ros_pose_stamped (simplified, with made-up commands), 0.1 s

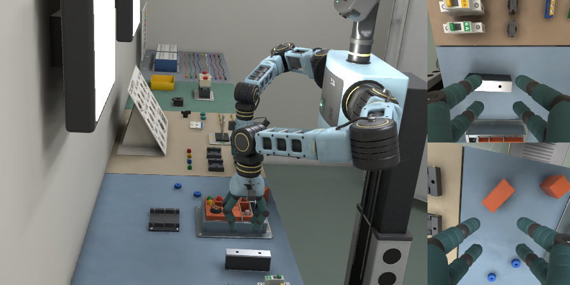R 326 -249 1008, 0 0 -100, -19 98 0, 42, tips 19 -29 131, 19 29 131, -19 29 131, -19 -29 131. L 380 295 1050, 0 1 -100, 100 -1 0, 38, tips 19 27 131, 19 -27 132, -19 -27 131, -19 26 131. Base. Camera 567 1490 1722, -8 -93 -36, -100 6 6
right_pose: {position: {x: 0.3255, y: -0.2492, z: 1.0082}, orientation: {x: -0.095, y: 0.996, z: 0.002, w: 0.001}}
right_gripper: {position: 0.0423}
right_thumb: {thumb_x: 0.0187, thumb_y: -0.0293, thumb_z: 0.1307}
right_index: {index_x: 0.0186, index_y: 0.0292, index_z: 0.1309}
right_middle: {middle_x: -0.0186, middle_y: 0.0295, middle_z: 0.1306}
right_ring: {ring_x: -0.0186, ring_y: -0.0291, ring_z: 0.1308}
left_pose: {position: {x: 0.3798, y: 0.2953, z: 1.0502}, orientation: {x: -0.711, y: -0.703, z: -0.002, w: 0.002}}
left_gripper: {position: 0.0383}
left_thumb: {thumb_x: 0.0186, thumb_y: 0.0271, thumb_z: 0.1313}
left_index: {index_x: 0.0186, index_y: -0.0274, index_z: 0.1316}
left_middle: {middle_x: -0.0186, middle_y: -0.0267, middle_z: 0.1309}
left_ring: {ring_x: -0.0186, ring_y: 0.0261, ring_z: 0.1311}
base: {forward: 0.0000, left: 0.0000, turn_left: 0.000}

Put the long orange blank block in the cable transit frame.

right_pose: {position: {x: 0.3208, y: -0.2506, z: 1.0008}, orientation: {x: -0.277, y: 0.961, z: 0.002, w: 0.000}}
right_thumb: {thumb_x: 0.0187, thumb_y: -0.0294, thumb_z: 0.1307}
right_middle: {middle_x: -0.0186, middle_y: 0.0298, middle_z: 0.1306}
right_ring: {ring_x: -0.0186, ring_y: -0.0294, ring_z: 0.1308}
left_pose: {position: {x: 0.3802, y: 0.2951, z: 1.0501}, orientation: {x: -0.711, y: -0.703, z: -0.002, w: 0.002}}
left_gripper: {position: 0.0378}
left_thumb: {thumb_x: 0.0186, thumb_y: 0.0270, thumb_z: 0.1313}
left_index: {index_x: 0.0186, index_y: -0.0270, index_z: 0.1316}
left_middle: {middle_x: -0.0186, middle_y: -0.0266, middle_z: 0.1310}
left_ring: {ring_x: -0.0186, ring_y: 0.0257, ring_z: 0.1307}
base: {forward: 0.0001, left: 0.0000, turn_left: 0.000}
